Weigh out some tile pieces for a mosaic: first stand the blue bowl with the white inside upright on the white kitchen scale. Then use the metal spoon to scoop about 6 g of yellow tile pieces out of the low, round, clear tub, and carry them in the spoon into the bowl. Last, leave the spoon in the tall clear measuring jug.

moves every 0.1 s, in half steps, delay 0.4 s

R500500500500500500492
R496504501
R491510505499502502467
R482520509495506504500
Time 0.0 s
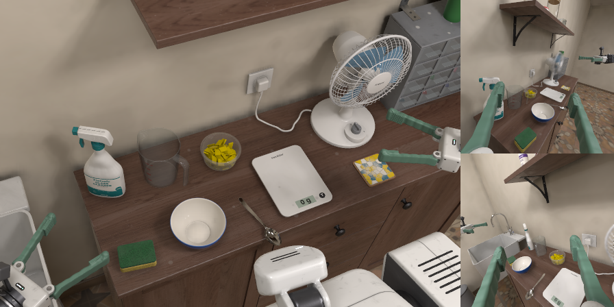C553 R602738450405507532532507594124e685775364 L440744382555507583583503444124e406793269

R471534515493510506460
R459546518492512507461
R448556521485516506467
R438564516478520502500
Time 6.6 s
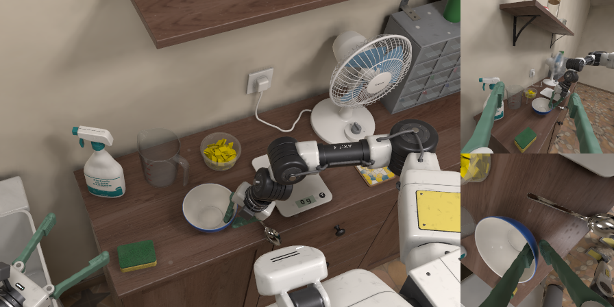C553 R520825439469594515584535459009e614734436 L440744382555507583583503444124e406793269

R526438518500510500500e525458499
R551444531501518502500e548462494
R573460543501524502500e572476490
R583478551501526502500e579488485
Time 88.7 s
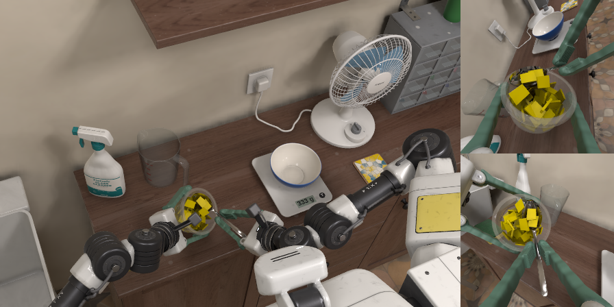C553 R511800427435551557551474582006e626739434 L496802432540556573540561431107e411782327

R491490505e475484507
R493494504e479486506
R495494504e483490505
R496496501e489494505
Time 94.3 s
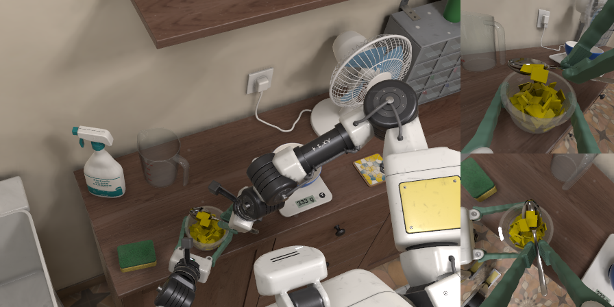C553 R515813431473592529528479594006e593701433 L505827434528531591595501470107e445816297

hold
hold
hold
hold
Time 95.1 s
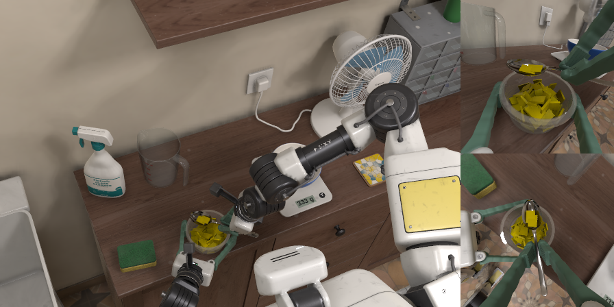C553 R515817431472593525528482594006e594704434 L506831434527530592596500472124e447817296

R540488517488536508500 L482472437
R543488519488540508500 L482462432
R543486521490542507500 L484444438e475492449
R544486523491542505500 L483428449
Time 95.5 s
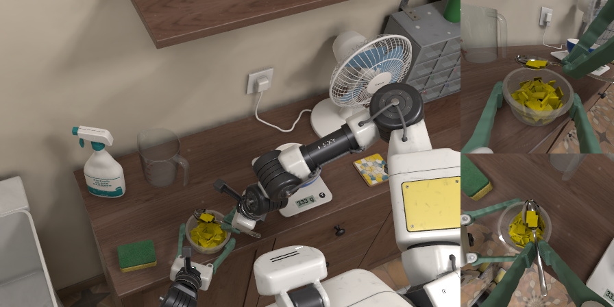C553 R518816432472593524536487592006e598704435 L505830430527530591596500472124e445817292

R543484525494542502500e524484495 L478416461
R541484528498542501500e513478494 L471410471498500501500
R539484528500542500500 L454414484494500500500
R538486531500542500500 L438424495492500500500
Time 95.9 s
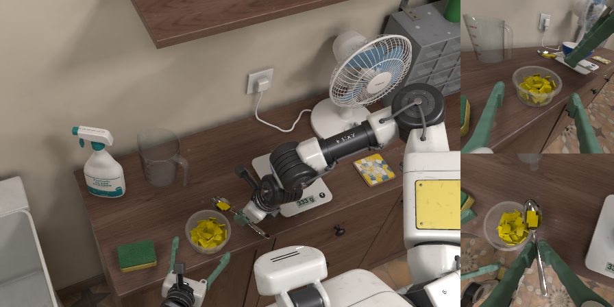C553 R527814436474593524562497579006e609704435 L501821416527530591596500472124e439815280

R536490529500540500500 L428438502490500503500
R533494528500538500500 L427448507490502503500
R534496530499536498500 L426454509490502503500
R534496532499538498500 L424452510488500503500
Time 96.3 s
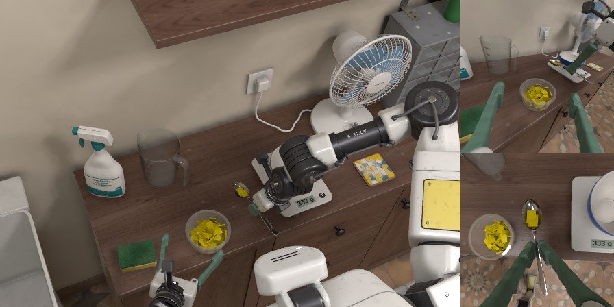C553 R537810441480594529583500555006e613701434 L494803409527532591596500472124e428810281

R533498534500540500500e493492498 L421452508488500503500
R534500538500540500500 L423454508488500501500
R537500541499542498500 L435460506490500501500
R537500543498544499500 L456472505492500502500
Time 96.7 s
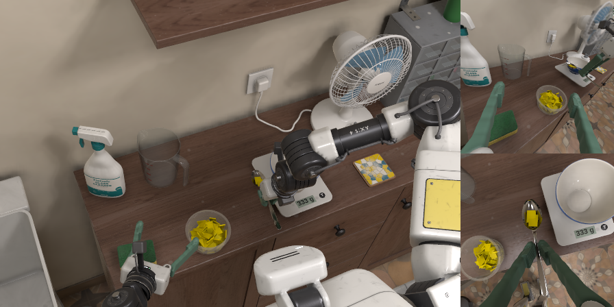C553 R544809448490594532596501529006e615700433 L478790410526538589596500472124e403791292

R536502544496542501500 L476484505
R536502544495542504500 L490494503498500501500
R530500539492538509500
R521498529487530520500
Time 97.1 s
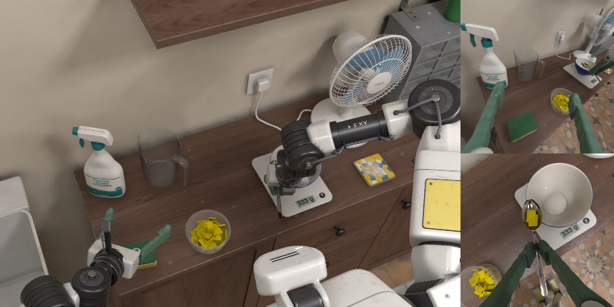C553 R552809456500594533600500498006e614699433 L462780412525545586596500472124e389770297

R511496518485520534500e586514488
R505496511484514540500
R500492506483512542500
R498492507483510542500 L500500500
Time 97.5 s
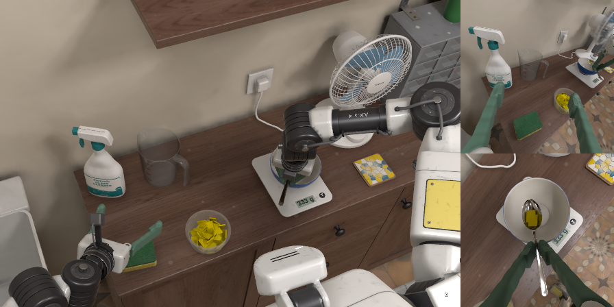C553 R559809465507596527594503467006e617702434 L459778412525547585596500472124e388766297

R498492507483510542500
R498494507483512542500
R498492509483514542500
R500492508485516542500
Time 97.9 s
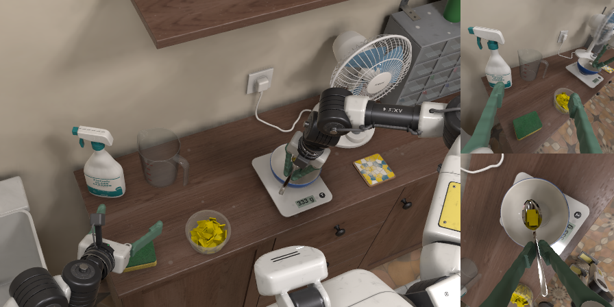C553 R561808468483597516586522453006e637707430 L459778412525547585596500472124e388766297

R503492510486520539500
R503494510486526537500
R503494512485530535500e549530467
R503494512485530534500
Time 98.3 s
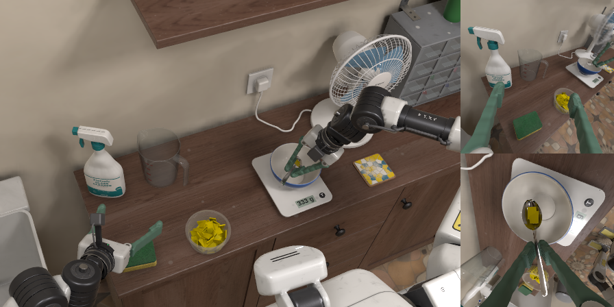C553 R560806470455589506571540442006e654716424 L459778412525547585596500472124e388766297

R503496512487530533500
R503496512487530533500
R505496511487530533500
R503494512485530534500
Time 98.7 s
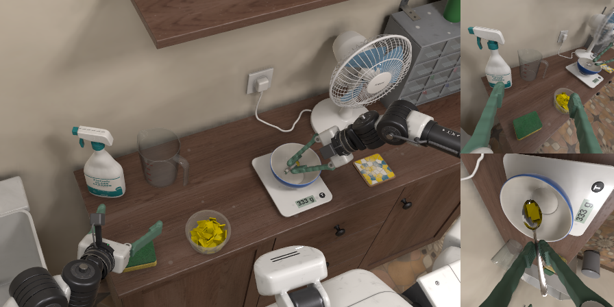C553 R561805472433574508546550426006e666723416 L459778412525547585596500472124e388766297

R503496512486530531500
R505496511487530529500
R505496509489524526500
R504498507493516519500
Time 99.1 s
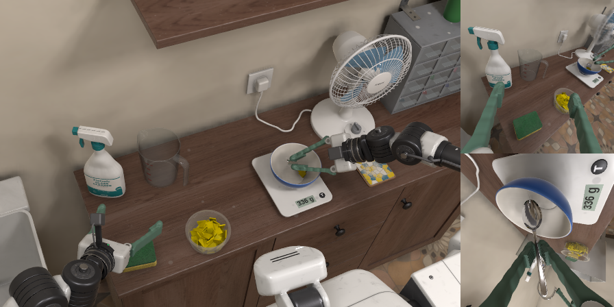C553 R562804475420557518515549414006e673730409 L459778412525547585596500472124e388766298

R502500506496510509500
hold
hold
hold
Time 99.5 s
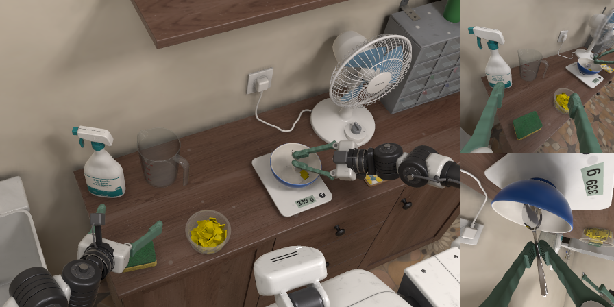C553 R562803477414541530487540409006e677734405 L459778412525547585596500472124e388766298

hold
R500488500
R500474500
R498452499
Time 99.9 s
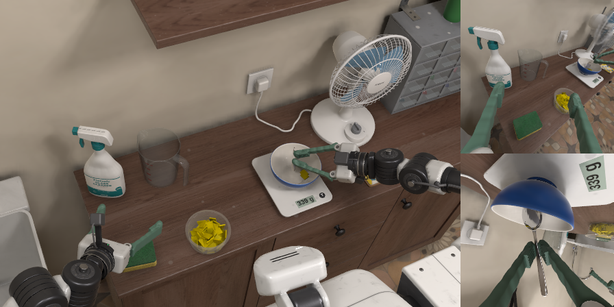C553 R563803478414538534481538409006e678735404 L459778412525547585596500472124e388766298

R491432498498500501500
R471426500495504497500e501474502
R442432500493508496500e483474521
R416448499490512493500
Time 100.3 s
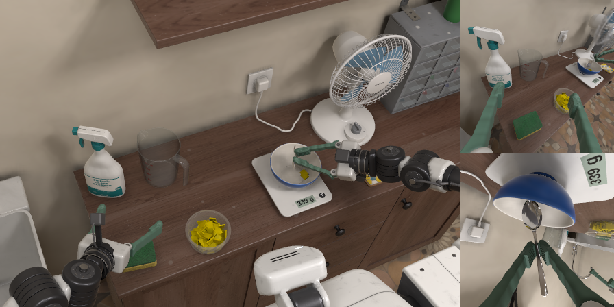C553 R563799478414538534481538409006e678734404 L459778412525547585596500472124e388766298

R404464499487514489500
R398470500487516489500
R396474501487516491500
R395478503485516492500
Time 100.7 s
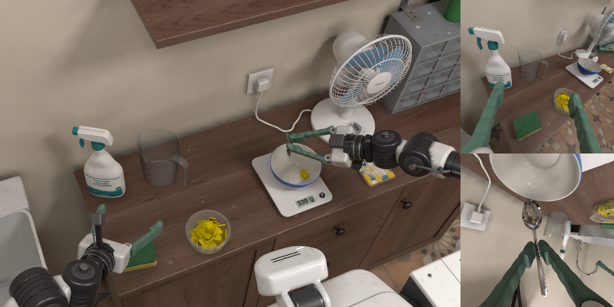C553 R554784478416542536478534409006e678729404 L459778412525547585596500472124e388766297

R396480507485516492500e394468566 L500500500
R395484510486514494500e384464559
R395486510486514494500e381466551
R395490512486516494500e375470542
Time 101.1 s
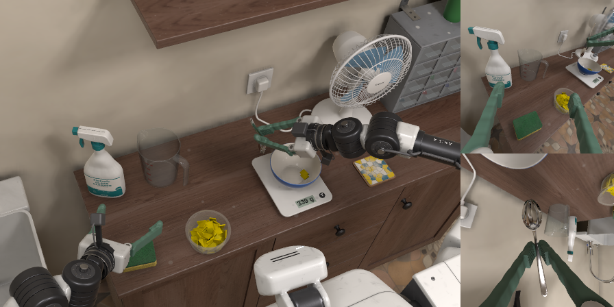C553 R532778478424551540470526408006e664726418 L459778412525547585596500472124e388766297

R396494513486516494500e370478533
R394492516486516496500e367478522
R396500515484514496500e370484512
R395498518485514498500e368488503
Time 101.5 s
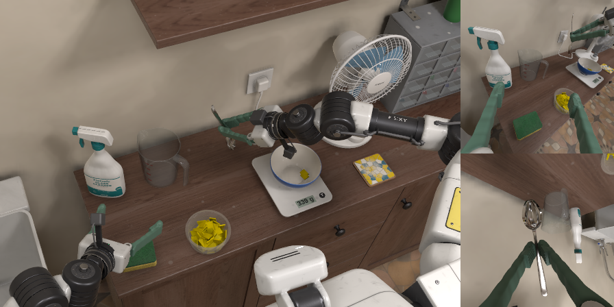C553 R509775480431560541461518410006e639719431 L459778412525547585596500472124e388766297

R397506519487514498500e369492494
R402506522489514497500
R412502519489512499500
R437504514491510498500
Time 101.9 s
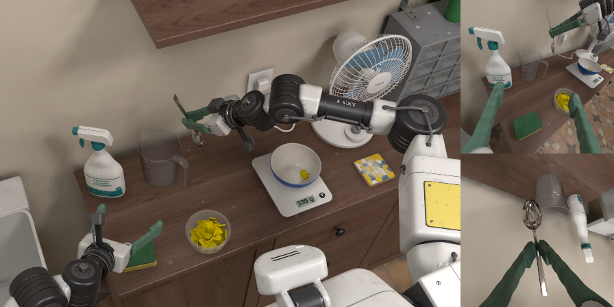C553 R486774484438567541452508413006e610715437 L459778412525547585596500472124e388766297

R463504509496506499500
R483500507
R497500503
hold
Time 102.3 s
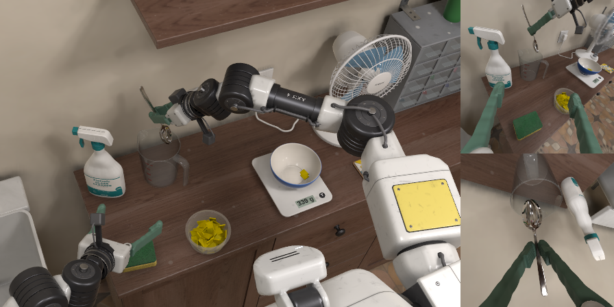C553 R465775488443572540444501417006e583714434 L459778412525547585596500472124e388766298

hold
R500508500
R500518500
R500534500
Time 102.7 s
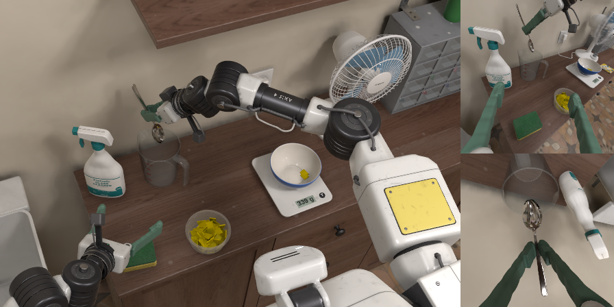C553 R462775489444572540442500418006e575714432 L459778412525547585596500472124e388766297

R500548500
R500560500
R499564498498502499500e496532499
R499566498e489526497
